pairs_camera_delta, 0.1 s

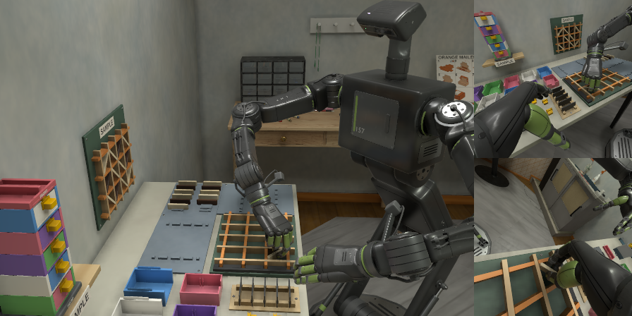R 114 254 1195, 1 94 35, 64 26 -72, 3, tips 15 38 124, 24 55 125, 6 56 125, -9 36 62, -21 40 53. L 192 243 931, -2 58 82, 97 21 -13, 96, tips 15 12 123, 21 -106 124, 4 -106 125, -13 -107 122, -28 -104 102. Base. Camera 731, -2 -92 -38

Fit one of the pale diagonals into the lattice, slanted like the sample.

R: position x=+0 y=+5 z=+2 rotation rx=+0.2 ry=+0.1 rz=-0.3 grip=-3 thumb thumb_x=+2 thumb_y=+17 thumb_z=-6 index index_x=-2 index_y=-9 index_z=-4 middle middle_x=+0 middle_y=-8 middle_z=-4 ring ring_x=+0 ring_y=+0 ring_z=+0 little little_x=+0 little_y=+0 little_z=+0 | L: position x=+0 y=+0 z=+0 rotation rx=-0.1 ry=+0.0 rz=+0.0
